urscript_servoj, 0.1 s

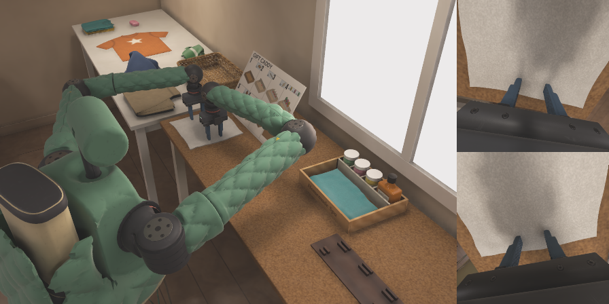R joints 100 12 -97 93 99 -84 13, 731 175 20, 0 1 -100, 92 -38 0, 45. L joints 94 55 -90 99 92 -92 -69, 803 348 19, 0 0 -100, -92 39 0, 46. Torso joints 488. Base. Camera -388 -909 1057, 60 54 -59, 65 -76 -4
servoj([1.7442, 0.2012, -1.6896, 1.6206, 1.7311, -1.4694, 0.2220]) # right
rq_move(150) # right
servoj([1.6439, 0.9639, -1.5766, 1.7331, 1.6124, -1.6086, -1.1965]) # left
rq_move(149) # left
set_torso([0.488])
set_base([0.000, 0.000, 0.0000])

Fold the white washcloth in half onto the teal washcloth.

servoj([1.7413, 0.2008, -1.6911, 1.6192, 1.7284, -1.4676, 0.2211]) # right
servoj([1.6416, 0.9643, -1.5769, 1.7351, 1.6110, -1.6065, -1.1950]) # left
set_base([0.000, 0.000, -0.0002])
